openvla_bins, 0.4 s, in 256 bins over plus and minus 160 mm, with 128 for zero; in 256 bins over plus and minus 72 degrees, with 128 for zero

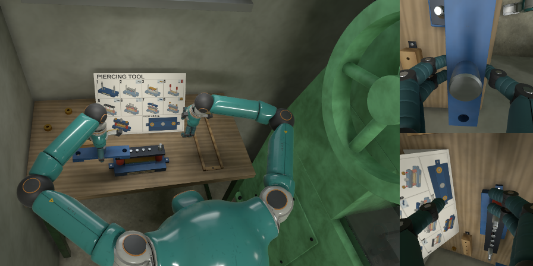R -67 -33 1329, -35 34 87, 15 94 -31, 60, tips 0 -39 145, 12 38 147, -12 38 146. L -388 77 1193, -17 60 78, 24 79 -56, 44, tips 0 30 146, 12 -31 147, -12 -31 147. Base. Camera 1216, 18 -62 -77

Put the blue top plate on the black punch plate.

128 128 128 128 128 128 124 128 128 128 128 128 128 128 128 128 197 119 145 128 128 128 58 128 128 128 128 128 128 128 128 128 128 128 128
